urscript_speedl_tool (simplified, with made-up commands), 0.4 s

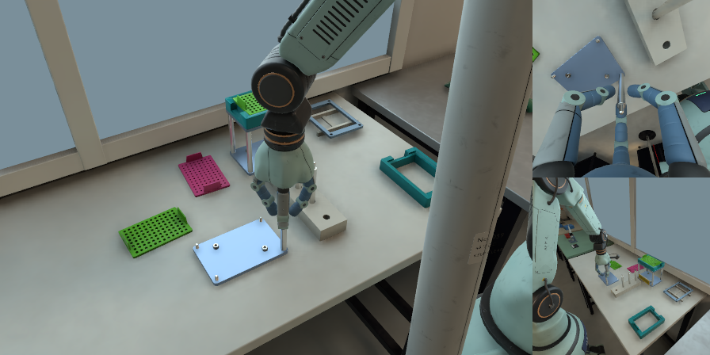R 19 535 555, 0 100 1, 84 1 -54, 21, tips 0 -19 146, 17 9 146, -16 9 146. Base. Camera 634, -1 64 77, 100 2 0

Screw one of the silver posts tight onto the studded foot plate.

speedl(in_tool([0.000, 0.000, 0.000, 0.00, 0.00, 0.04]), a=5)
rq_move(235)
set_thumb([0.000, 0.014, 0.000])
set_index([-0.014, -0.009, 0.002])
set_middle([0.014, -0.009, 0.002])
set_base([0.000, 0.000, 0.000])
